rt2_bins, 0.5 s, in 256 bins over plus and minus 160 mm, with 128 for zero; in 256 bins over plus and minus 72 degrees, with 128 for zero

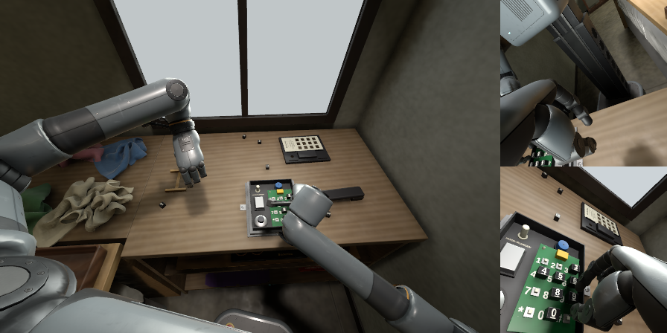R 479 -64 68, -1 0 -100, 100 -8 -1, 7, tips 17 30 124, 25 64 125, 6 44 74, -13 40 66. L 439 251 193, 0 0 -100, 83 56 0, 7, tips 16 -30 123, 25 -63 125, 6 -43 75, -13 -40 66. Base. Head 11 48. Camera 128 16 642, 65 13 -75, 20 -98 0

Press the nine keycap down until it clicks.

0 122 127 116 128 128 128 235 128 128 128 128 128 128 128 128 128 128 128 128 128 128 128 128 128 128 236 128 128 128 128 128 128 128 128 128 128 128 128 128 128 128 128 128
